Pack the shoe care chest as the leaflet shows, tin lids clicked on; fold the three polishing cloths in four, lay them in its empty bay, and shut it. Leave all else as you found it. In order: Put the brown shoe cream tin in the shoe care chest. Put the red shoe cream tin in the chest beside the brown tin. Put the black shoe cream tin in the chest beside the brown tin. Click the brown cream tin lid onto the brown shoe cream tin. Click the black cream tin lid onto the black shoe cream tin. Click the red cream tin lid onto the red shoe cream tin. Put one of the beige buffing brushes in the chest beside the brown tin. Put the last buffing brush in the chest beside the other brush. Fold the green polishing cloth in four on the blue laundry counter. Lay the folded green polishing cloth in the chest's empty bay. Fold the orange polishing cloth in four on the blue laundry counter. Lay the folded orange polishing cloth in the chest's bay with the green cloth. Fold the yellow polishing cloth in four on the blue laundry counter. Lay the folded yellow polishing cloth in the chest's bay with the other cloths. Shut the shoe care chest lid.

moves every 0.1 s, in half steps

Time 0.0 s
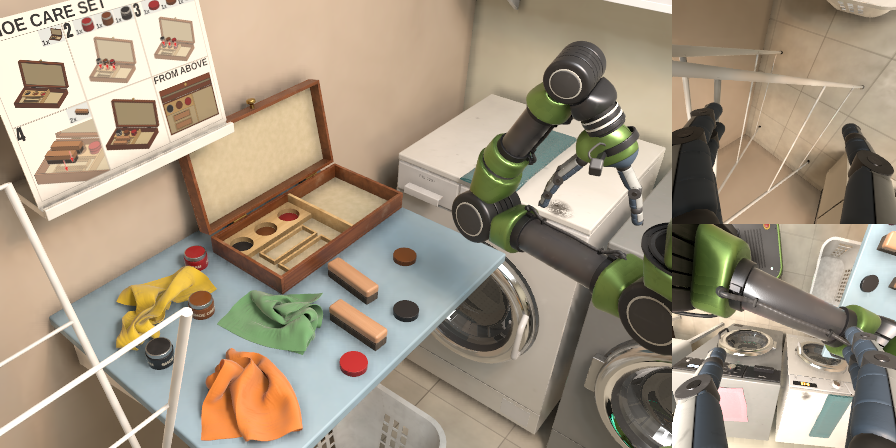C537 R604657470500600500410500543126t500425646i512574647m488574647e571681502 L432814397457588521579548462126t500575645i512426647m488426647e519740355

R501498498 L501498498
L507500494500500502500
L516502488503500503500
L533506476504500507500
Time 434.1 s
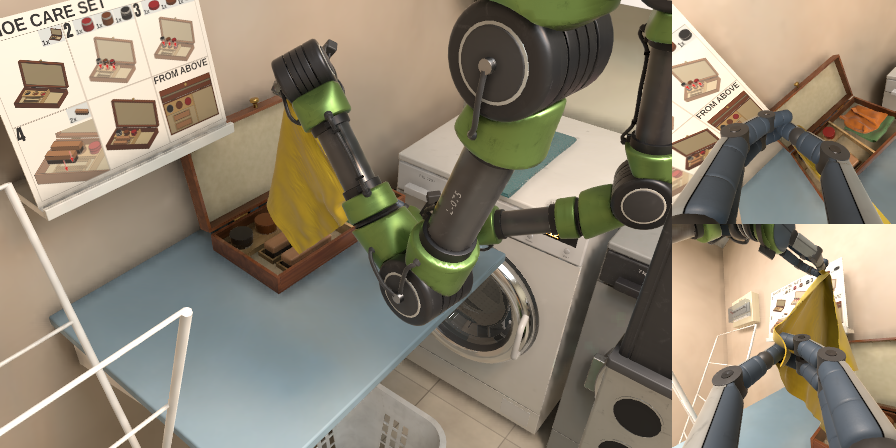C537 R509670494412454505505500600000t500494644i512501647m488502646e630656479 L478626518459536584582554518000t500500643i512500644m488492647e529653419

hold
R505500503504500499500 L499500496500500502500
R508502508507500496500 L496502493499502504500
R514502517514500490500 L493508487497504507500
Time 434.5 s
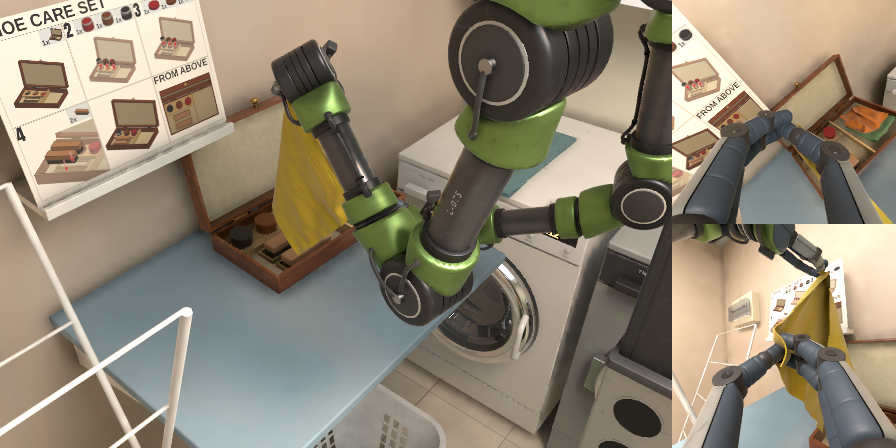C537 R510670494411454504505498600000t500494644i512501647m488502646e630656478 L478626518459535584582555517000t500500643i512500644m488492647e530653419

R519502526521502487500 L491512481496508509500
R525500535529502483500 L488516476495510514500
R529500543534502480500 L485520473494512516500
R530500548536502477500 L483522471494514518500
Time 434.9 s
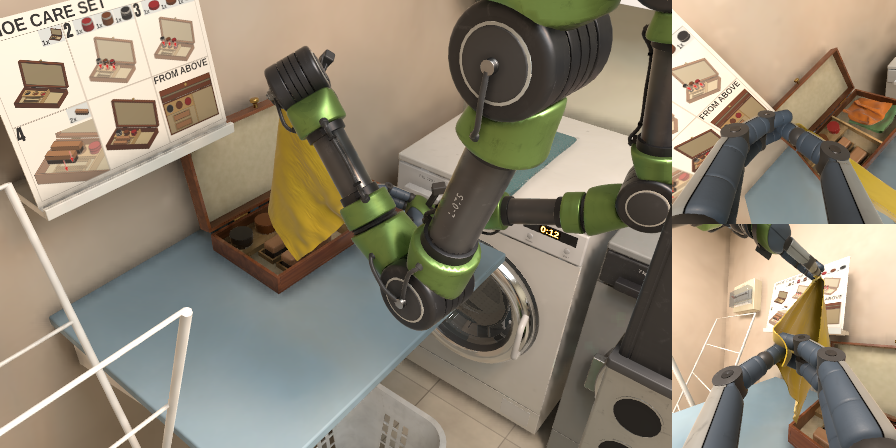C537 R512671498408461500505486599000t500494644i512501647m488502646e632655475 L476628515460535585580559513000t500500643i512500644m488492647e530653417

R527500551537504475500 L485526471492514518500
R524498550535504475500 L487526470494514518500
R522496548536504477500 L489528472494514516500
R520494549536504477500 L491530471494514516500
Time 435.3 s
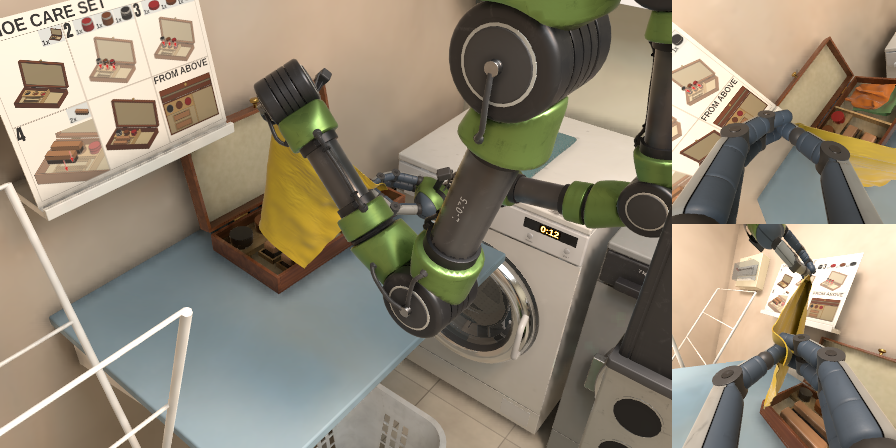C537 R516671507403475494503465594000t500495644i512501647m488502646e632655471 L474632511464534587574567504000t500500643i512500644m488491647e531654414

R518492549538502477500 L493530471492514516500
R516490550537502475500 L495532470492512518500
R515488548537502475500 L497534470492512518500
R513488546537504475500 L499536471494512518500
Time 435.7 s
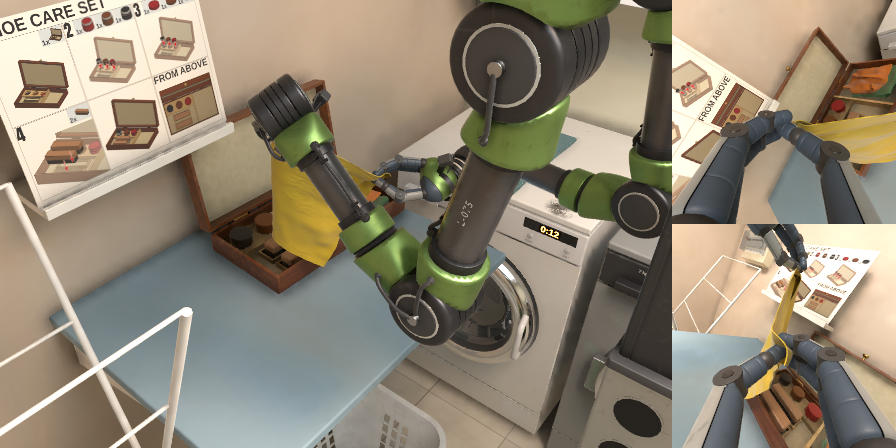C537 R519670516401492491497444583000t500495644i512501647m488502646e630655470 L472639506468535588566575495000t500500643i512500644m488491647e533655411

R511486545536504477500 L502534473494514518500
R508484543536504477500 L504536472494514518500
R506482544536502477500 L506538474492514518500
R504482544538502477500 L509540475492512516500
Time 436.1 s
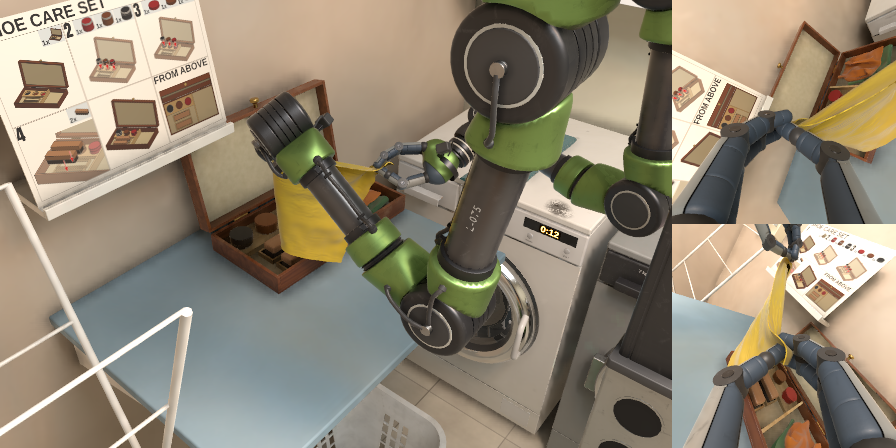C537 R520668524400507493490429569000t500496644i512501647m488502646e627655472 L473645501471535589557581487000t500500643i512500644m488491647e536656408

R502482543536502477500 L509540477492512516500
R499482539535504475500 L511540477494512516500
R497480538537504475500t500526483 L513542476494514518500
R494480536537504475500 L517544477494514518500
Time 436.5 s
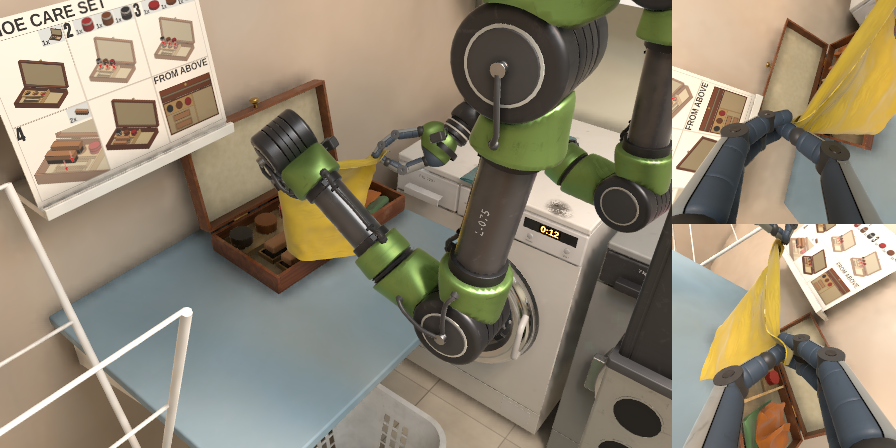C537 R520666531402522497480418553000t500497643i512501647m488501646e625656476 L474652498475536590548585479000t500500643i512500644m488492647e541656404

R492478537538502477500 L518544479492514518500
R493480532534502478500 L518540481492512516500
R495480530530502480500 L515536484493510514500
R497486521523502484500 L511526487496508511500
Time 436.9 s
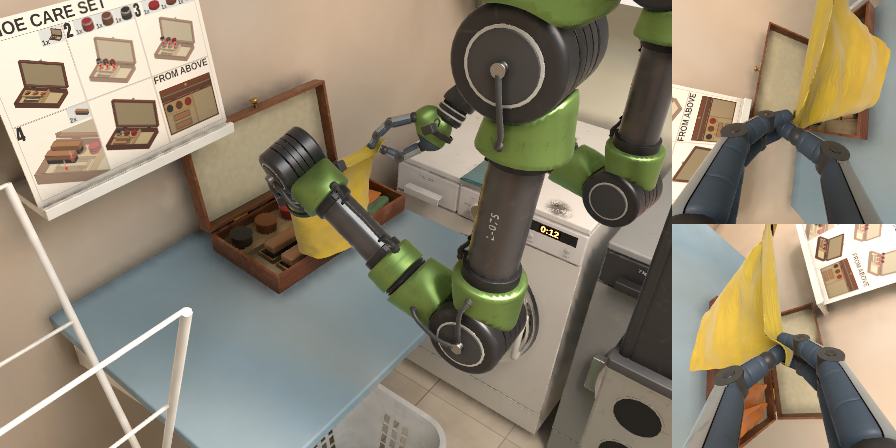C537 R518663537406534504470412536000t500497643i512501647m488502646e621656481 L477659495478537590538588473000t500500643i512500644m488492647e545656401

R497488515516502490500 L507518488498506509500
R500494508 L504510491
R503496503 L503504493499500502500
R504498501502500500500 L501500496
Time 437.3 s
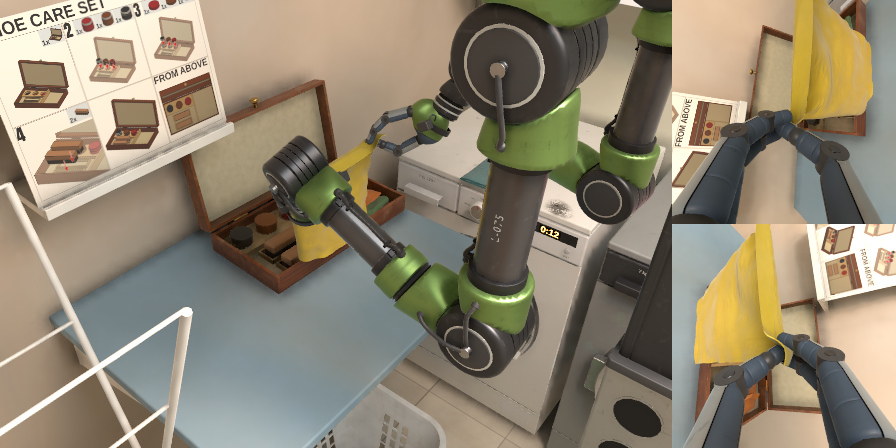C537 R518662539408538507466411531000t500497643i512501647m488502646e619656483 L478662494480537591534589471000t500499643i512500644m488492647e547656399

hold
hold
hold
hold
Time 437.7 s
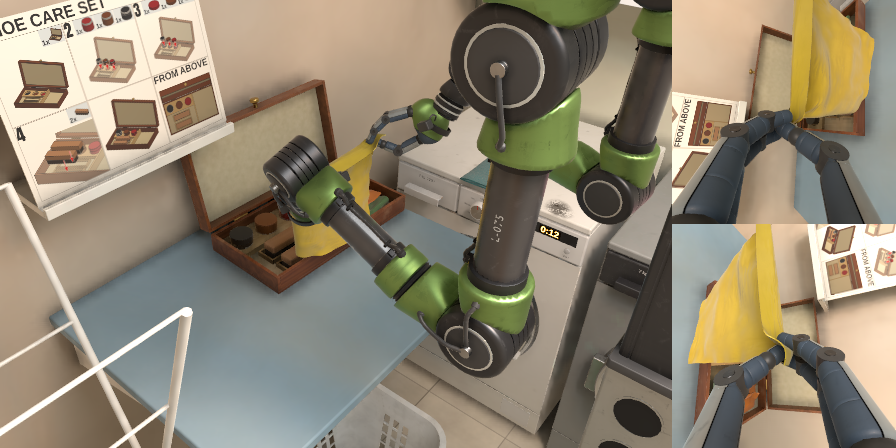C537 R518662539408538508466411530000t500497643i512501647m488502646e619656483 L479662494480538590534589471000t500499643i512500644m488492647e547656399

hold
hold
hold
hold
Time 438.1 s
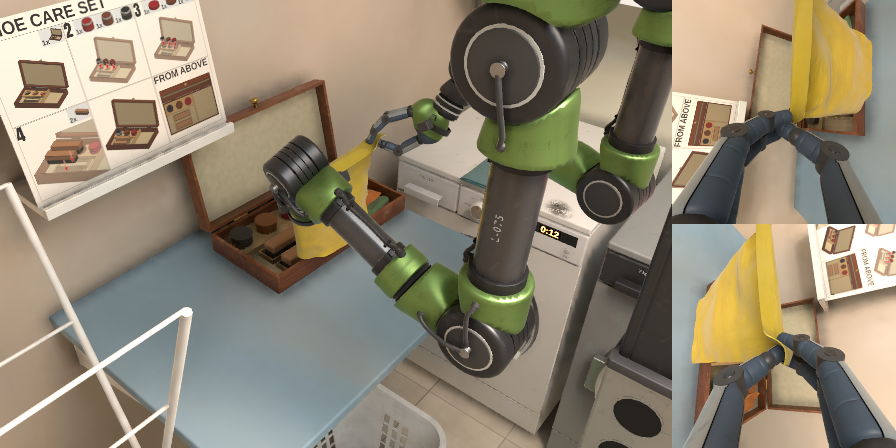C537 R518662539408538508466411530000t500497643i512501647m488502646e619656483 L479662494480538590534589471000t500499643i512500644m488492647e547656399

hold
hold
hold
hold
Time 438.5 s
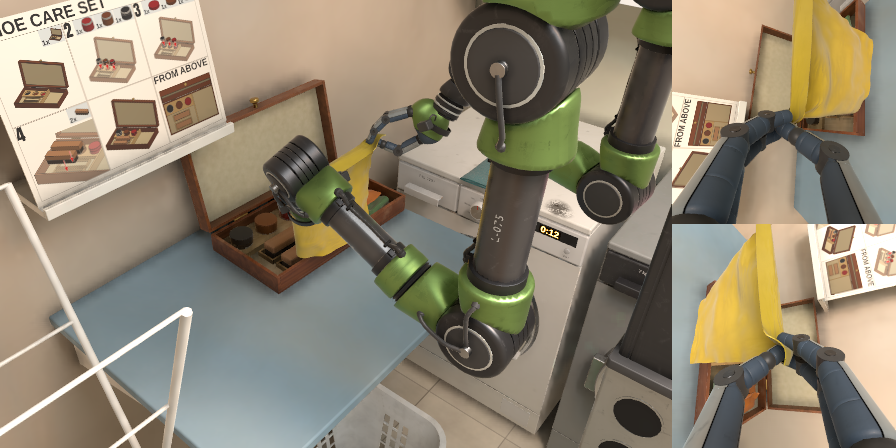C537 R518662539408538508466411530000t500497643i512501647m488502646e619656483 L479662494480538590534589471000t500499643i512500644m488492647e547656399

hold
hold
hold
L500498498500496500500
L501498498500492500500
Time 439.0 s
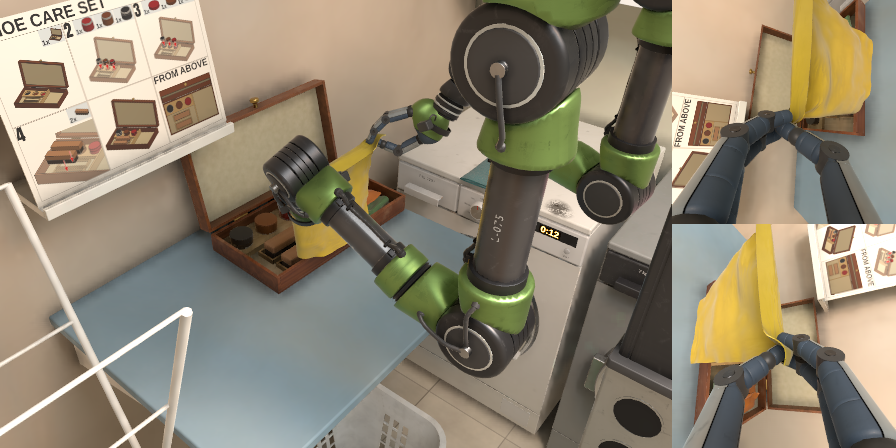C537 R518662539408538508466411530000t500497643i512501647m488502646e619656483 L478662494480538590534589471000t500499643i512500644m488492647e547656399

L503498497500484500500
L504498499500476500500
L506498501500468500500
L506498501498462500500
